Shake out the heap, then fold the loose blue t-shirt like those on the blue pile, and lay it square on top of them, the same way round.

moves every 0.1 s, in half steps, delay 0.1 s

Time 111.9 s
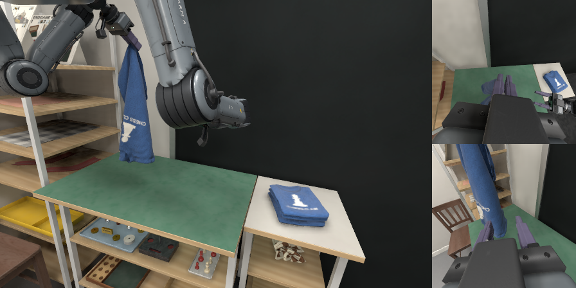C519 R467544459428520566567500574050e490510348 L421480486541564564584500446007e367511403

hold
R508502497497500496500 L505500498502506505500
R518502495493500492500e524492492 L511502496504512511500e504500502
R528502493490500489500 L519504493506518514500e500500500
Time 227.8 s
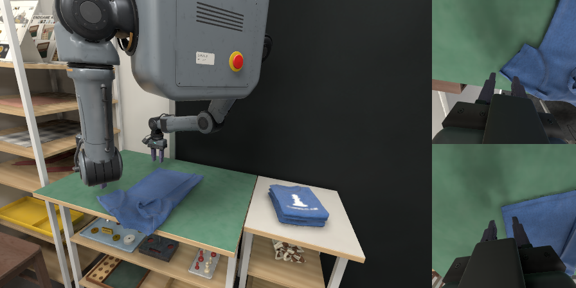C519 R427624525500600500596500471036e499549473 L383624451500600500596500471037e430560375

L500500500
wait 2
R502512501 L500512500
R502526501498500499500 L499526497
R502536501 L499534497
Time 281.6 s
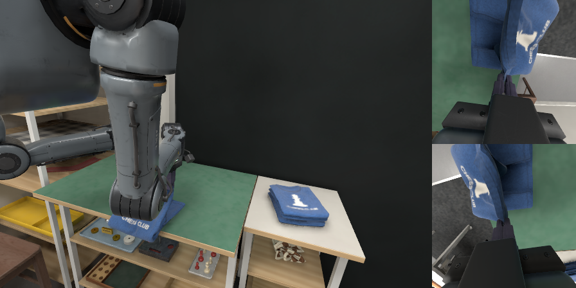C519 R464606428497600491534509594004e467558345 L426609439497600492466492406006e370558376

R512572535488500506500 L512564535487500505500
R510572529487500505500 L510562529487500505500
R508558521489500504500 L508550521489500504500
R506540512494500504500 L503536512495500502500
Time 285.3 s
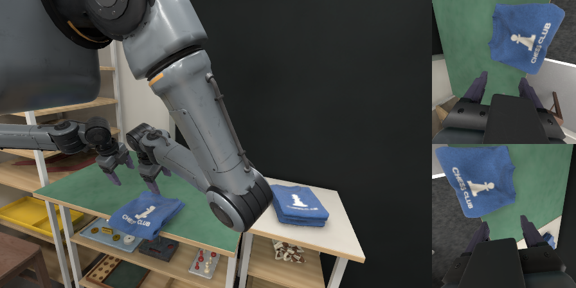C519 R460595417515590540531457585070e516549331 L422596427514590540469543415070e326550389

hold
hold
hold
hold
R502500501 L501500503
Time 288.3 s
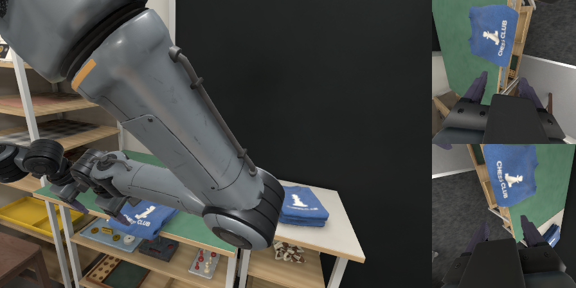C519 R447600382519585549530447579075e515540312 L411600393519585549470553420074e313544365

R498534504520502492500 L495534511520502492500e532472562
R498538504520502490500 L496538513522502491500e539488539
R501534503520500492500 L493532510521502492500e535502515
R504518500 L496516505
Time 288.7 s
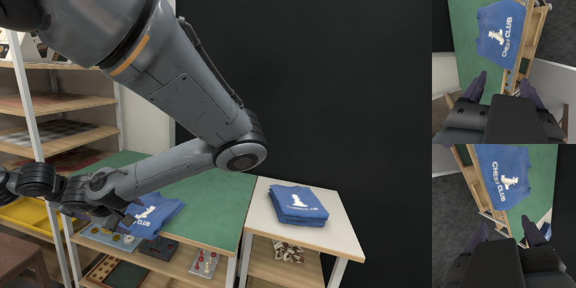C519 R446608384525574562528433569075e513525340 L410608396525574562473567431074e319537379

R503506499501500498503 L500504500503500499503
hold
Re497512492
R498500499500500500496
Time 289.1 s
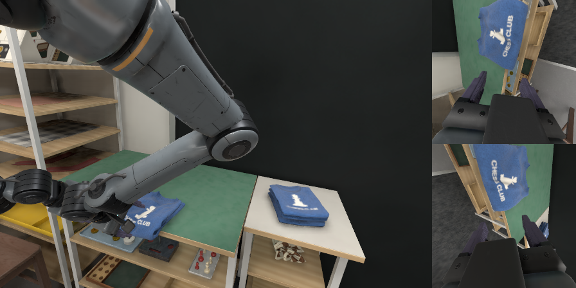C519 R447609384526572564527431567078e510522346 L410609396526572564474569433074e321538379

Re492514494 L500500500499500502496
Re490518493
R502500501500500500505e486526487
Re482534482 L501500498500500500505
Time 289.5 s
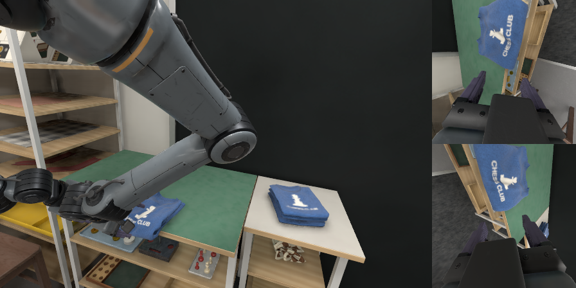C519 R446609384526572564527431567075e509524346 L410609397525573564473569433077e321538379

R503502495500500500500e482528487
Re477526491
Re480524490
Re482524487
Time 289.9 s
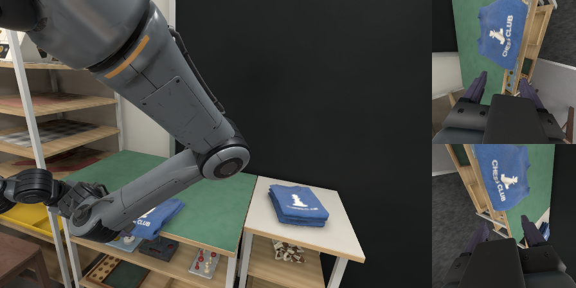C519 R447609384525573564527431568073e506530341 L410609396525573564473569433072e321538379

Re484526481 L500500500
R500500500e486530473
Re486534464
Re489536455
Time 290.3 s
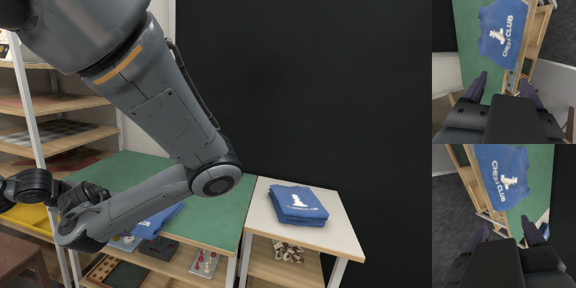C519 R446609384525573564527431568073e503536336 L410609397525573564473569433072e321538379

Re490536446
Re491538440
Re487538434
Re485534430
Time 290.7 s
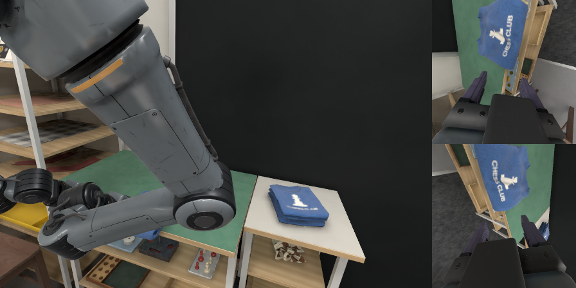C519 R447609384525573564527431568073e501545324 L410609397525573564473569433072e321538379

Re481530429
Re476530429
Re472528429
R499508502505500498500e467524435 L499508502505500498505
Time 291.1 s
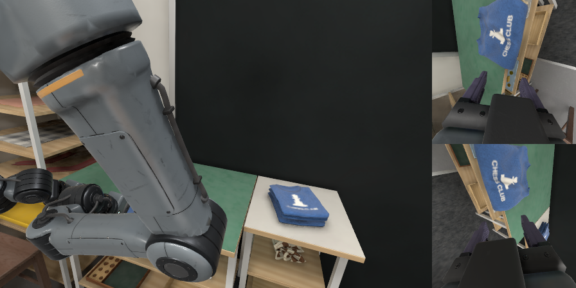C519 R447609384526573564527431568073e496552309 L410609396525573564473569433072e321538379

R500526504517502493500e465518452 L500528509517500493500
R500542504528502489500e465514472 L503544512528502489500
R499546506532500489500e460514476 L505548513530502488500
R501546507532500489500e451514477 L505546513530500488497e533542449
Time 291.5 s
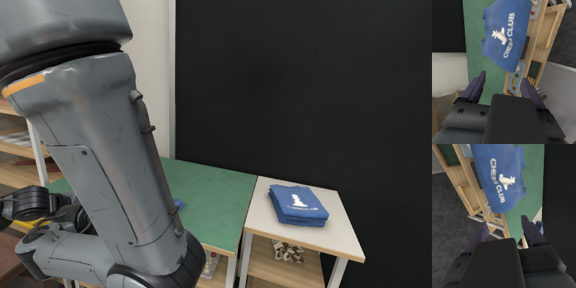C519 R447616385530561573523421557073e489556298 L410616399530561574477579444077e326541377

R500546509532500489500e442512481 L505546513530500488500e527548429
R500546509532500489500e432512489 L502550510530500488500e531550417
R502548510530500488500e421510502 L501550512530500488500e541548409
R502542510528500489500 L502546510528500489500e553540412
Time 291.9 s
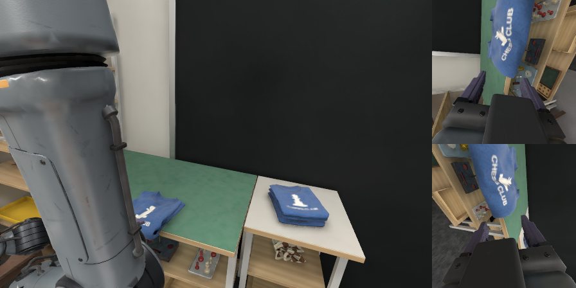C519 R447626387535539585515408536073e476559294 L411627402535539585486592464075e333551363

R501532507522498491500 L501536507521500492500e553526430
R500520504513498495500 L500522504513500495500e540516453
L499510502
hold
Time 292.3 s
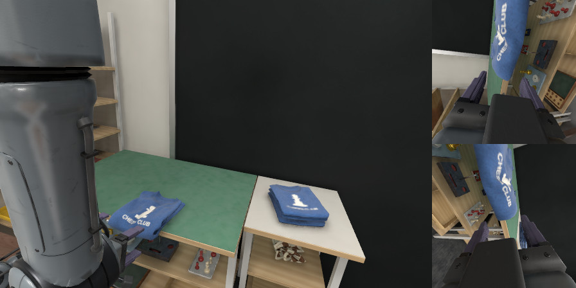C519 R448632388536524590510403522073e460560298 L412634403537524590491597478074e344558348

hold
hold
R504502511 L504502511
R507504523 L508504521
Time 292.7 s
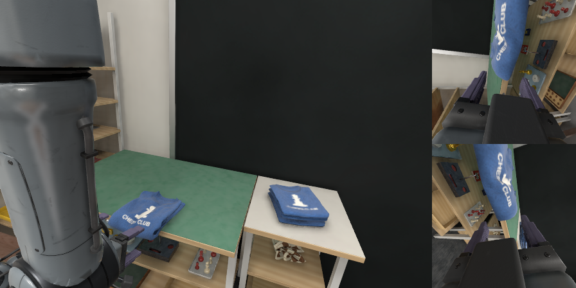C519 R448632388536524590510403522073e460560298 L412634403537524590491597478074e344558347

R511506536501500498500 L510504534
R514508544 L511506541
R513508546 L512506544
R512506544 L514506540498500499500
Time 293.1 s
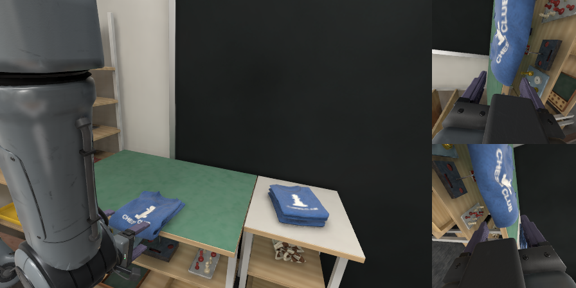C519 R450634397536524590509403522073e457559304 L414635411537524590491597478074e348557349

R510506534498502499500 L511506532
R507506523 L508504521
R504504511 L502502510
hold
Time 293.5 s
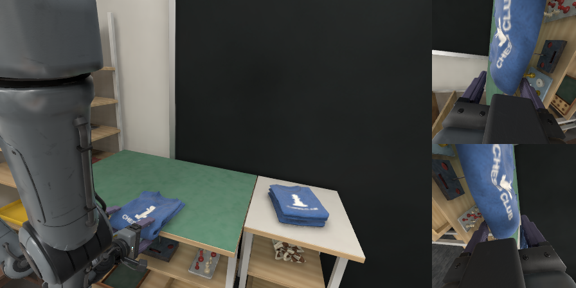C519 R452635404537524590509403522073e452557310 L416636418537524590491597477074e352557350

hold
hold
R500500500500498500487 L500500500502500501486
R500500500501498503472 L500498500502500501471
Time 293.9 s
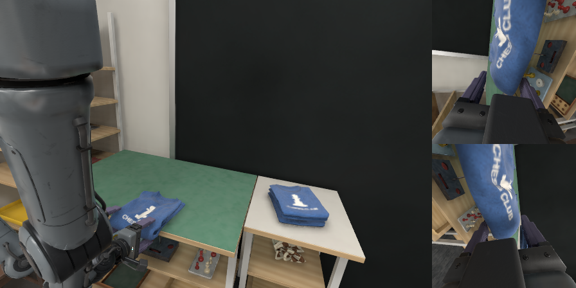C519 R452635404537524590509403523073e452557311 L416636418537524590491597477074e352557350

R500500500
R497498501500500500500
hold
hold
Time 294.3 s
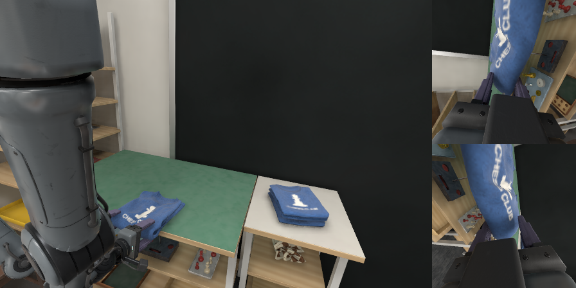C519 R452635404536524590509403522053e453557310 L416636418537524590491597478045e352557350

hold
R500500500500500500490 L500500500500500500485
R500500500500500500490 L500498500
R500500500500500500492
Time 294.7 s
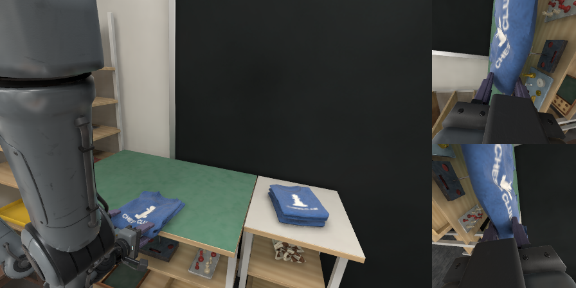C519 R452635404536524590509403522035e453557310 L416636418537524590491597478045e352557350

hold
R500500500500500500503 L500500500500500500496
hold
R500500500500500500490 L500500500500500500490
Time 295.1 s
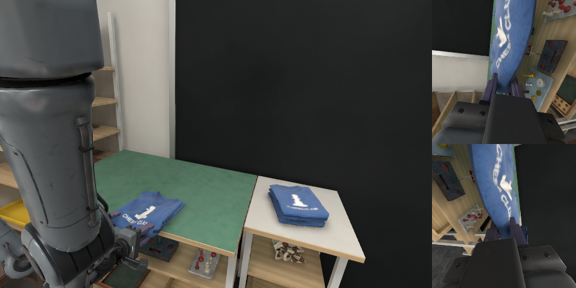C519 R452635404536524590509403523027e453557310 L416636418537524590491597478029e352557350

R500498500500500500490 L498498499500500500490
R500498500500500500490 L498498499500500500494
R500500500500500500490
R500500500500500500496
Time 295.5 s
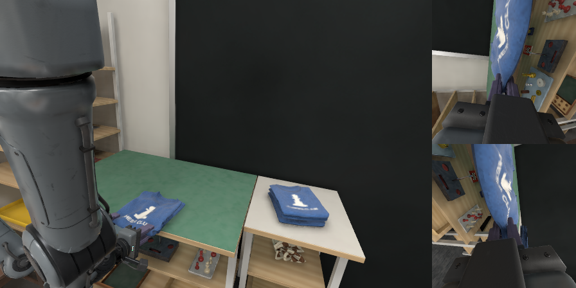C519 R452635404536524590509403523018e454557310 L416635417537524590491597478014e351557351

hold
hold
hold
L500500500500500500504
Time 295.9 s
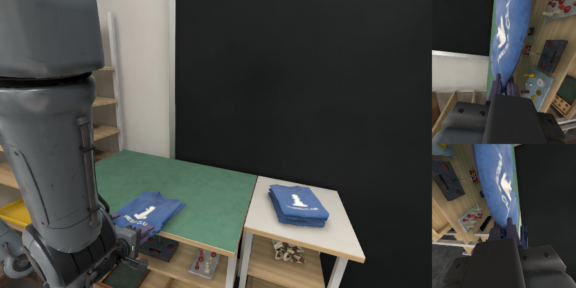C519 R452635404536524590509403523015e454557310 L416635417537524590491597478014e351557351

hold
R500500500500500500493 L500500500500500500493
R500500500500500500493 L500500500500500500493
R500500500500500500495 L500498500500500500493
R500500500500500500495 L500498500500500500491
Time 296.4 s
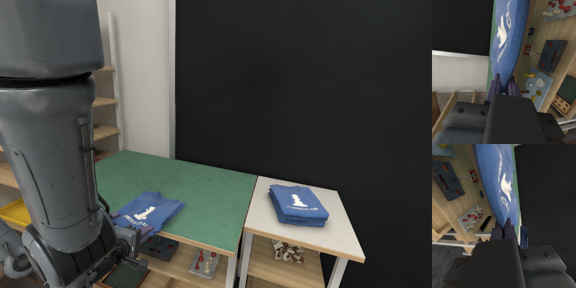C519 R452635404536524590509403523009e454557310 L416635417537524590491597478018e351557351

R500500500500500500495 L499500502500500500492
L499500502500500500495
L500500500500500500495
L500500500500500500495
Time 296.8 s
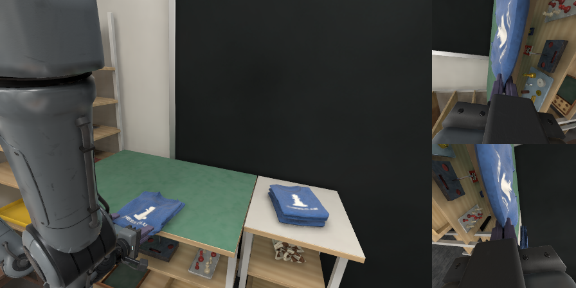C519 R452635403536524590509403523008e454557310 L416635418537524590491597478009e351557351

hold
hold
hold
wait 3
R501482503496500503500 L500484500495498502500
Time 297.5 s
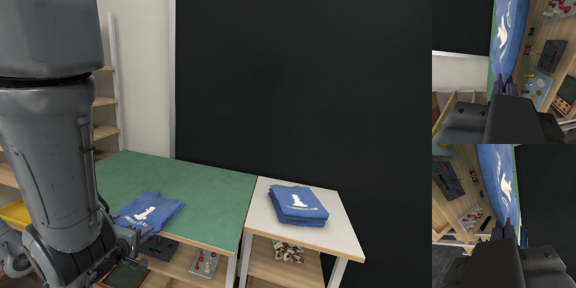C519 R452635403536524590509403523008e454557310 L416635418537524590491597478009e351557351

R503466504491500505500e589510476 L499466502489498504500
R505454503484500506500e600504477 L501450507485500504500e429474561
R505444504481500507500e592496480 L503442508481500507500e432468563
R504436511480500510500 L503438512478500509500e437464558
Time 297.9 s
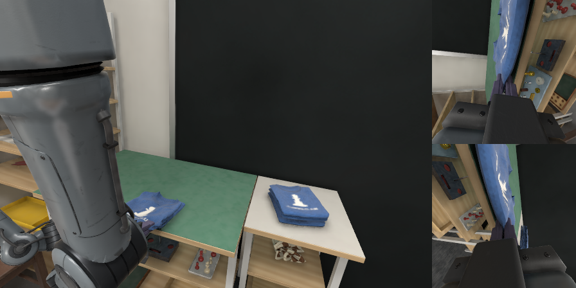C519 R453628404536532588512405530008e469559306 L416628418535532588489595470009e340554360

R507434517477500511500 L507434517476500508500e443462555
R510432525475500510500 L510432525475502510500e451460552
R512432530475500510500 L512434530475502510500e458460546
R511436532475500510500 L513436533475500510500
